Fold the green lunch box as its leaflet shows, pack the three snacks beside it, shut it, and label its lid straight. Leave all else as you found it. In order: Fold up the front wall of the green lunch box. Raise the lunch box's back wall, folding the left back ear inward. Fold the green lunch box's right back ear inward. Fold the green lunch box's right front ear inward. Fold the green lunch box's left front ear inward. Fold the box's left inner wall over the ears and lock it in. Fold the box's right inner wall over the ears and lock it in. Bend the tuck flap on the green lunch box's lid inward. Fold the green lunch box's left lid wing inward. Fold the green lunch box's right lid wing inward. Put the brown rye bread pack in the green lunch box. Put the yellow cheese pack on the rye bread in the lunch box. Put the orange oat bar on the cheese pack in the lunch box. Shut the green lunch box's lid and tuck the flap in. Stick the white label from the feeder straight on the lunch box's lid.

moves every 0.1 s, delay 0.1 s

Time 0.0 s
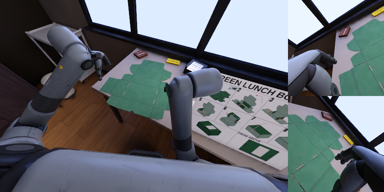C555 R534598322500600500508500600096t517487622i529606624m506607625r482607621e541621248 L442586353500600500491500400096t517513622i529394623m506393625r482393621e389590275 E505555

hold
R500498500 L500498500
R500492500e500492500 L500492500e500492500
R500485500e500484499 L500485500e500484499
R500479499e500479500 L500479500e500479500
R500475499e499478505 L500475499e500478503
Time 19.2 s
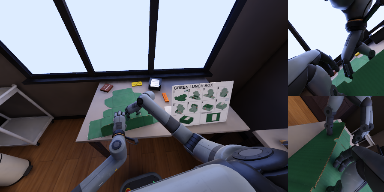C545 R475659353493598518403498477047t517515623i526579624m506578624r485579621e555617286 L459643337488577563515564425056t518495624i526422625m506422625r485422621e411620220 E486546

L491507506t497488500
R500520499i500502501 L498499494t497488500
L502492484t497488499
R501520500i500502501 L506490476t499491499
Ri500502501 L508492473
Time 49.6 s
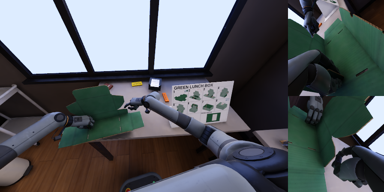C545 R475654361476597508409475533000t535577595i530610620m506540565r487538559e572610290 L402657329497599516409503459000t518459622i524446623m506445623r487447621e372579233 E486546

R490502461500512500500e494524453
R482501464500512500500e483523456
R472501469500511499500e472520463
R464502477499511499500e462517470
R457504486499512500500e457512481
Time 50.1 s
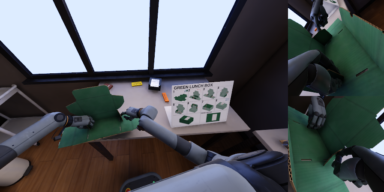C545 R468653340479597514419474552000t535577595i529609621m506540565r487538559e566622267 L402657329496599516409503459000t518459622i524446623m506445623r487447621e372579233 E486546

R452505493499511500500e461505498 L497519500
R454505503500508498500i501508498e467500512 Lr500503499
R469503511500506498500i500504499e474499513
R486503509i500504499e487500506
R500500503500499500500
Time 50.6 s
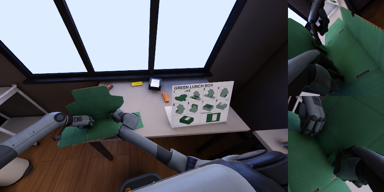C545 R449654338482597518431475568000t535577595i529609621m506540565r487538559e547625265 L402657329496599516409503459000t518460622i524446623m506446623r487448620e372579233 E486546

R514494497500497500500i501506498 L499520499
R523488493499494499500
R527484495499491499500i500504498
R527483498499488498500
R525486494497486495500i500499500
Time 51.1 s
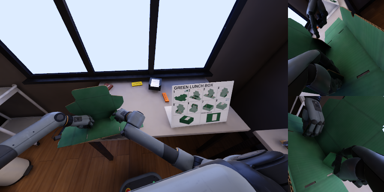C545 R457648336481597517426475562000t535577595i530613620m506540565r487538559e557624266 L401657329496599516409503459000t518460622i524446623m506446622r487448620e372579234 E486546

R522489489496485492500i500496501
R521490487496485491500
R520491486496485490500i500498501
R520492485495485490500
R520492485495485490500
